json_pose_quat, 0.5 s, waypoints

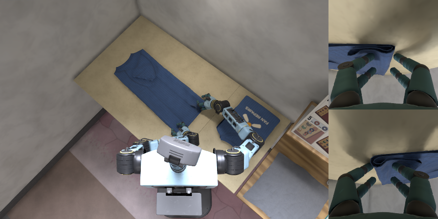R 545 -140 27, 45 52 -73, -72 69 5, 38, tips 18 -28 130, 19 26 130, -19 25 130, -19 -25 130. L 354 29 27, 50 46 -73, -72 70 -4, 38, tips 18 29 130, 19 -25 130, -19 -24 130, -19 24 129. Base. Camera -95 -48 1700, 33 9 -94, 1 -100 -9
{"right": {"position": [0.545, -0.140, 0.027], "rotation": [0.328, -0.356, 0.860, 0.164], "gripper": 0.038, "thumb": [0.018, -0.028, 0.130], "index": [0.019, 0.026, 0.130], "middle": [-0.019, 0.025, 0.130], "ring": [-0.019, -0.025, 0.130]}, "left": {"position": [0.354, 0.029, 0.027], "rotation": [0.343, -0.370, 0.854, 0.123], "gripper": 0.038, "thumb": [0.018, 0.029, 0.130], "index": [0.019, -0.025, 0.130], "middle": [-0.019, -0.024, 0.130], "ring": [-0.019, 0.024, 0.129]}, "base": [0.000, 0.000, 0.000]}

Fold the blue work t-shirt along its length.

{"right": {"position": [0.541, -0.138, 0.027], "rotation": [0.329, -0.352, 0.860, 0.166], "gripper": 0.052, "thumb": [0.018, -0.031, 0.132], "index": [0.019, 0.037, 0.133], "middle": [-0.019, 0.028, 0.131], "ring": [-0.019, -0.028, 0.131]}, "left": {"position": [0.358, 0.027, 0.025], "rotation": [0.346, -0.372, 0.853, 0.118], "gripper": 0.053, "thumb": [0.019, 0.033, 0.133], "index": [0.019, -0.037, 0.133], "middle": [-0.019, -0.027, 0.131], "ring": [-0.019, 0.027, 0.131]}}
